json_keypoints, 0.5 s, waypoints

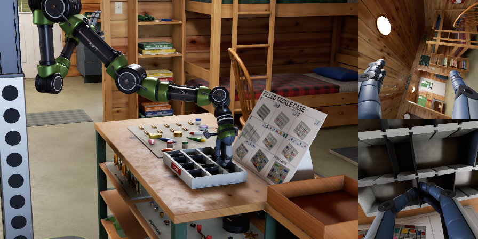R 589 -610 42, 1 10 -99, 3 99 10, 0, tips 0 -7 145, 12 7 147, -12 7 146. L 410 586 433, 64 71 29, 19 22 -96, 126, tips 0 75 145, 12 -74 147, -12 -74 147. Base. Camera -251 -2331 718, 35 90 -26, 93 -36 1
{"right": {"points": [588.2, -622.0, 161.0, 588.9, -619.5, 40.6, 589.4, -599.6, 42.7], "thumb": [0.0, -7.1, 144.7], "index": [11.5, 6.7, 146.5], "middle": [-11.5, 7.4, 145.9]}, "left": {"points": [333.4, 501.0, 397.9, 424.5, 602.1, 363.2, 396.1, 570.1, 502.8], "thumb": [0.0, 75.2, 145.4], "index": [11.5, -74.0, 146.6], "middle": [-11.5, -74.0, 146.6]}, "base": [0.0, 0.0, 0.000]}

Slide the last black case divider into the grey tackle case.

{"right": {"points": [588.2, -621.9, 153.4, 589.0, -620.1, 33.0, 589.6, -599.4, 35.1], "thumb": [0.0, 6.9, 137.7], "index": [11.5, -6.3, 140.5], "middle": [-11.5, -5.6, 139.9]}, "left": {"points": [333.4, 501.3, 397.8, 424.5, 602.4, 363.0, 396.1, 570.6, 502.7], "index": [11.5, -74.1, 146.5], "middle": [-11.5, -74.1, 146.5]}, "base": [0.1, 0.1, 0.000]}
